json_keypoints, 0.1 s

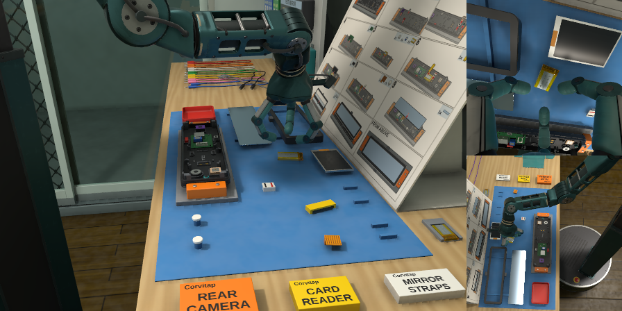R 369 358 42, -2 -1 -100, 19 -98 0, 48, tips 0 -33 137, 28 16 137, -28 16 137. Base. Camera 594 -423 370, -37 83 -41, 92 40 -2
{"arm": {"points": [371.9, 358.7, 161.8, 362.6, 391.2, 41.7, 375.3, 324.1, 41.9], "thumb": [0.0, -32.5, 136.7], "index": [28.2, 16.3, 136.6], "middle": [-28.0, 16.1, 136.5]}, "base": [0.0, 0.0, 0.000]}

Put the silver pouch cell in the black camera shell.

{"arm": {"points": [371.5, 357.6, 160.7, 370.4, 391.5, 40.6, 369.5, 323.0, 40.8], "thumb": [0.0, -32.8, 136.7], "index": [28.3, 16.6, 136.7], "middle": [-28.4, 15.7, 137.0]}, "base": [-0.1, 0.0, 0.000]}
